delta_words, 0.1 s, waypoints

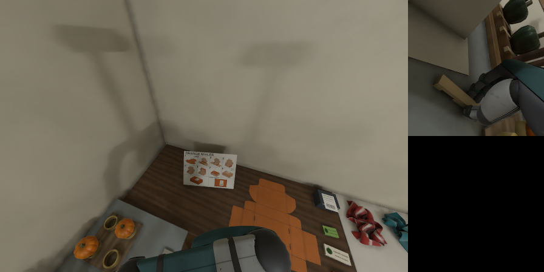R -448 1015 -43, -14 96 26, -86 1 -51, 12, tips 15 32 124, 24 58 126, 6 62 125. Base. Camera 1033, 0 68 73, 100 0 0

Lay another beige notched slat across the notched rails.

R left 1 away 1 tipaway 0 close 12t501510498i499494498m500496498 B501500500
